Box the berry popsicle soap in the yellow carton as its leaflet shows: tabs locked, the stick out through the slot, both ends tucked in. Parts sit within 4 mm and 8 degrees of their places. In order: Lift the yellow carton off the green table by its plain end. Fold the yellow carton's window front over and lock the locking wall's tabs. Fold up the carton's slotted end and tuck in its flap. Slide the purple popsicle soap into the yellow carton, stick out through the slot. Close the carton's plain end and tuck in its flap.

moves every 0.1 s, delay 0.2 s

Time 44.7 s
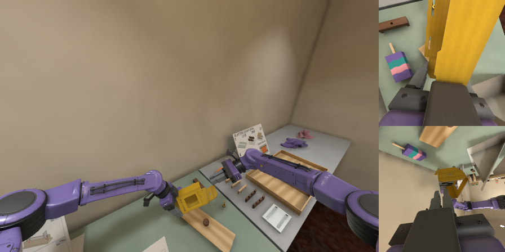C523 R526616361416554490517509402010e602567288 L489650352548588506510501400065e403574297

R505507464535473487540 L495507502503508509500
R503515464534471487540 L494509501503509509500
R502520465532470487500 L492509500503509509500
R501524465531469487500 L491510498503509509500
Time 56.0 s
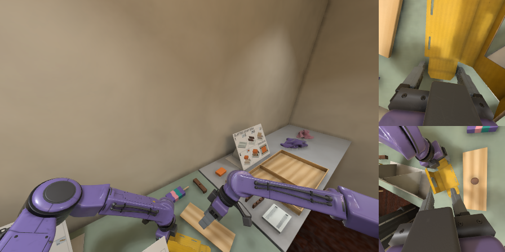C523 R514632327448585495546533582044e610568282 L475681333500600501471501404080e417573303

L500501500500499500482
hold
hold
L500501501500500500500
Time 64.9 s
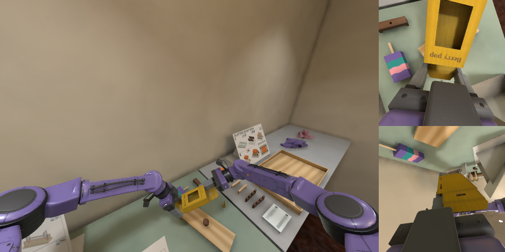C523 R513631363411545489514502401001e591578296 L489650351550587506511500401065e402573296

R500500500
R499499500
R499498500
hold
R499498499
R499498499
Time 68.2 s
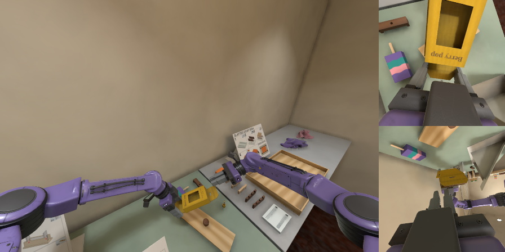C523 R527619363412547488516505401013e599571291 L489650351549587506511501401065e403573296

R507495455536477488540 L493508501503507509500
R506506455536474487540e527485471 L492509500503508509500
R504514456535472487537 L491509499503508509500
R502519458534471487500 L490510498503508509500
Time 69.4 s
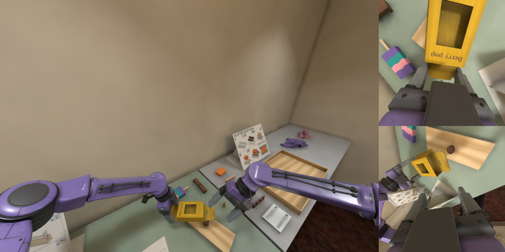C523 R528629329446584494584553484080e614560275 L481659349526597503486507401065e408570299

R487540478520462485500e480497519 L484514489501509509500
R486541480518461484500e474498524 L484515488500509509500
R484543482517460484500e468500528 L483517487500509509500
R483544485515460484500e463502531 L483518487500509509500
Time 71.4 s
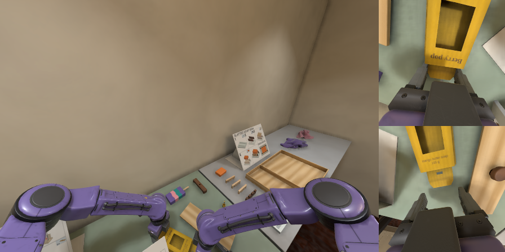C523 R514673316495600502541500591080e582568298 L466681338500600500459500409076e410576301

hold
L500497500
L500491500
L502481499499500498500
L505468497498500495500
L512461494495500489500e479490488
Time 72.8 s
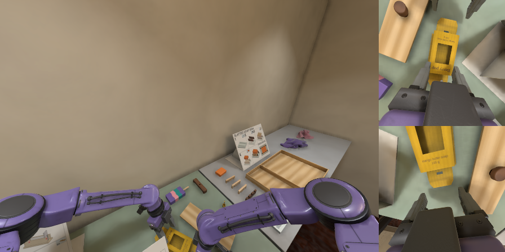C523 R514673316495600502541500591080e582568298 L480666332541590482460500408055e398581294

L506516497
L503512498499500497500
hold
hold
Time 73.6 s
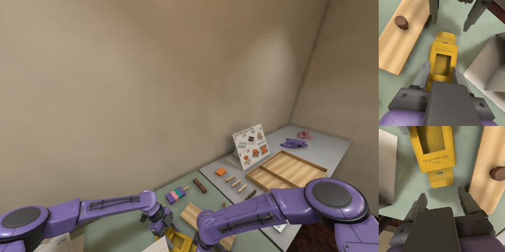C523 R514673316495600502541500591080e582568299 L484671331553582477461500408055e398588295

R509522500498497494460e492514505
R505523501498498494500
R500518502
R497511502
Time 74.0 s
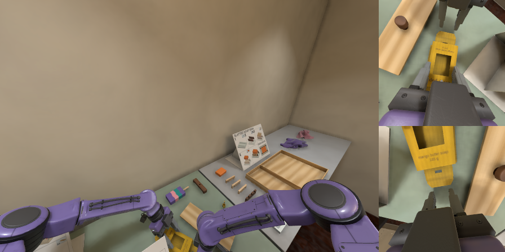C523 R516678316499600500539500592035e580571300 L484670331553582477461500408055e398588295

R494505503500500500500
R493502504500500502500
R492497504502500506500
R493491503504500510500
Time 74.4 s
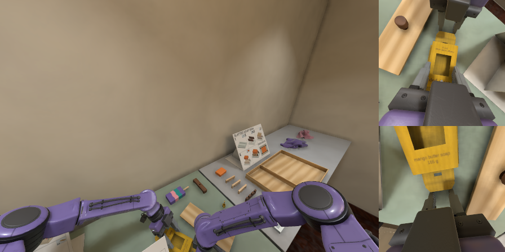C523 R515680317501600500539500592035e578573301 L484670331553582477461500408055e398588295

R490485505507500516500
R486480506508500520500e534497489
R483478508508500519500e529500490
R480478509507500516500
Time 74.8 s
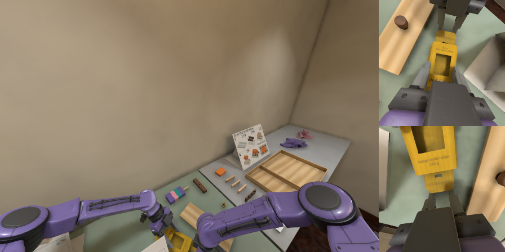C523 R513678318489599505539500592035e583572299 L484671331553582478461500408055e398588295

R480482509506499515500
R481486508507499516500
R483490508507499516500
R485494507506500515500
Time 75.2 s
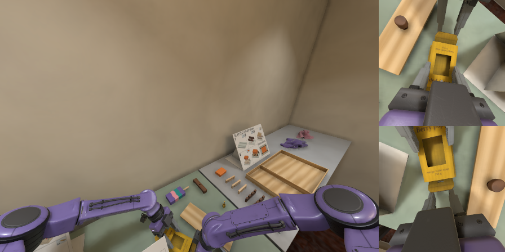C523 R507672320472595512539500592035e590572297 L484671331553582477460500408055e398588295

R486499507505500513500
R487503506504500510500
R489505506503500507500
R491505504
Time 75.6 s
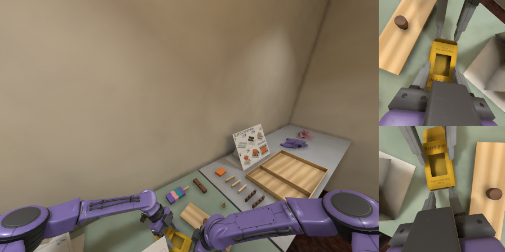C523 R503671322459590517539500592035e593575296 L484671331553582477460500408055e398588295

R493504503
R495504502
R497505501499500499500
R499507501499500498500
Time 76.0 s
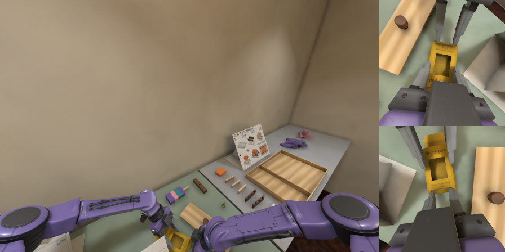C523 R501671323456588519539500592035e593577296 L484671331553582478460500408055e398588295

R499508500498500496500
R500509500497500494500
R502509499496500492500
R503509498496499491500
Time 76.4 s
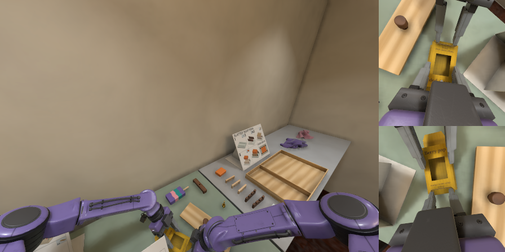C523 R502672323458589518539499592035e592577297 L484671331553582478460500408055e398588295

R505510498496499491500
R506510498496499492500
R508512497496500493500
R510512496e499505501
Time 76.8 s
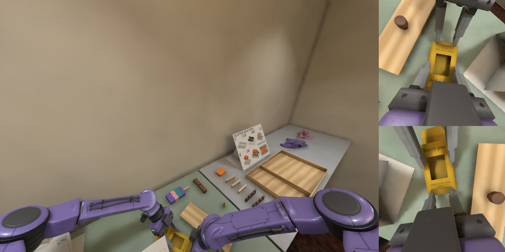C523 R502673323465592516539499592035e589574298 L484671331553582478460500408055e398588295

R512512495497500495500e501502500
R513511495497500494500e501501500
R510509496497500494500
R504504499
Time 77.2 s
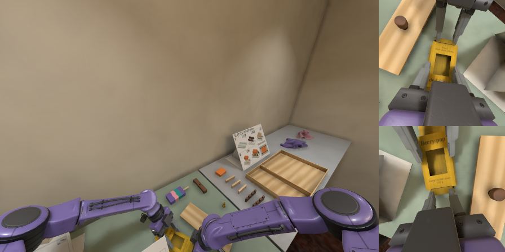C523 R505675321469594514539500592035e589575298 L484670331553582477460500408055e398588295

R499500501498500496500
R494499503498500496500
R491498504
R490499504
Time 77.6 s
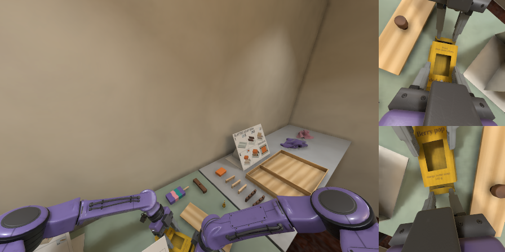C523 R506675321473596512539500592035e587574298 L484670331553582477460500408055e398588295

R490499504
R492499504
R498497502498500496500
R506494498495500490500
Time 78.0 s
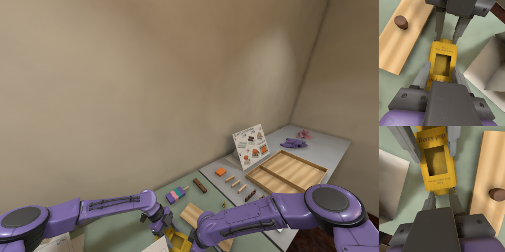C523 R503674322475596511539500592035e584573299 L484670331553582478460500408055e398588295

R518497493493500485500
R528501489492500483500e491491501
R526504489494500487500
R518504493
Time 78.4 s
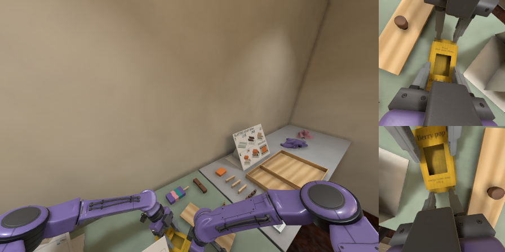C523 R507673320486599506539500592035e581570300 L484670331553582477460500408055e398588295

hold
hold
R501501500500500499500
hold
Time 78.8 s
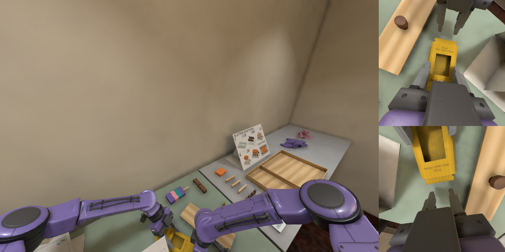C523 R511674319493600503539500592035e581570300 L484671331553582477460500408055e398588295

hold
hold
hold
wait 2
R501501502
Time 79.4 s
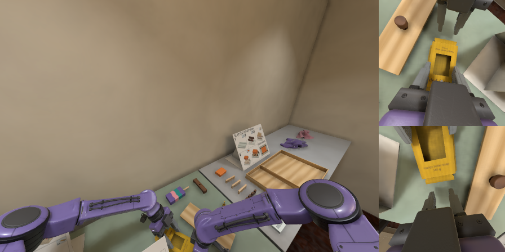C523 R511674318494600503539500592035e580570300 L484671331553582477460500408055e398588295

hold
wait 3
R495503502501500503523
R490504504502500505500
R485505506503500507500
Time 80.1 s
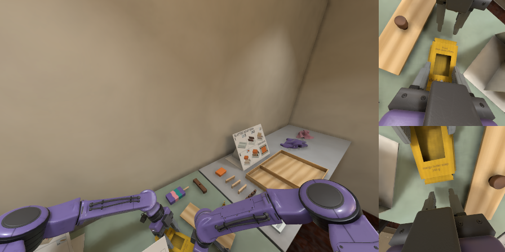C523 R512674319494600503539500592035e580570300 L484671331553582477460500408055e398588295

R484504508502500506500
R485502508501500503500
R486500507500500500500
R489498506499500497500
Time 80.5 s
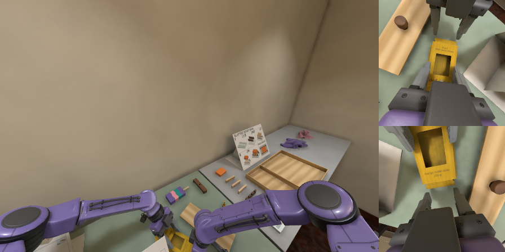C523 R508676320488599505539500592058e580572300 L484671331553582477461500408055e398588295

R490497504498500495500
R492498503497500495500
R494498502
hold
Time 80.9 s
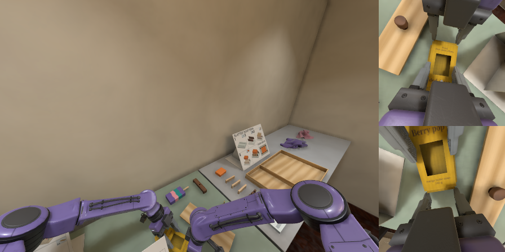C523 R504675322491599504539500592058e575572301 L484671331553582477461500408055e398588295

R498499501
R502499501502499503500
R504499500503499506500e517502497
R505499499
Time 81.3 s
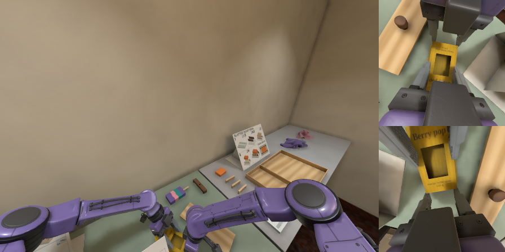C523 R503675322493600503539500592058e573572301 L484671331553582477461500408055e398588295

R504500499502500504500
hold
R501500500500500501500
hold
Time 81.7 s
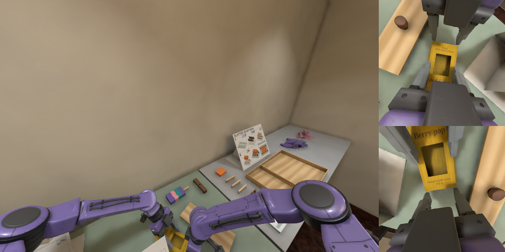C523 R505674322488599505539500592058e578572301 L484671331553582477460500408055e398588295

hold
hold
R498493501500500501500 L499496502500499501500
R495484503501500502500 L497488508499496503500
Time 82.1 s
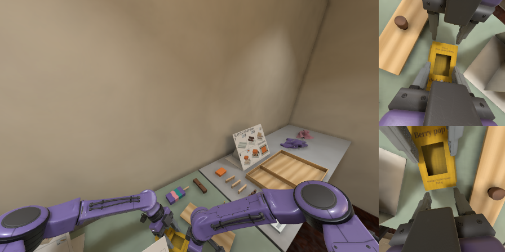C523 R505674321487599505539500592058e578572300 L484671331553582477461500408055e398588295

R487475507503500506500 L491479524498487508500
R479471510504500510497 L485472542497477514533e509473506
R474474512506500514500 L480475558496468518500e517472510
R473480513507500516500 L478482569496463520500
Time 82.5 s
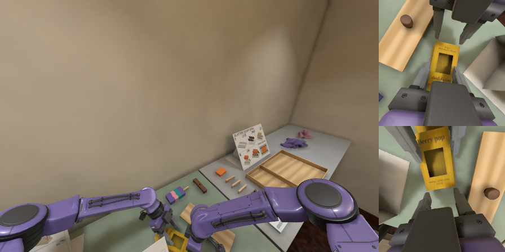C523 R502668322483598507539500592055e579569299 L482666335550584481469496405064e399583295

R475488512507500517500 L478490575497460520500
R478495510507500518500e515514498 L478497578499458519500
R482502508507500518500 L479502578500457518500
R487507505507500518500 L481508576502457516500
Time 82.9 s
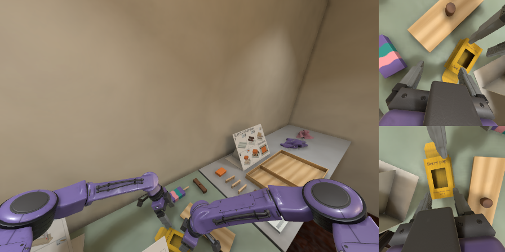C523 R494664326467593514539500592055e582570299 L476662356537593494509490401088e408576299

R492513503507500516500 L485513569503460514500
R496518500506500514500 L488519559505464511500
R498521499504500510500 L492521542504474508500
R499519498 L495520526
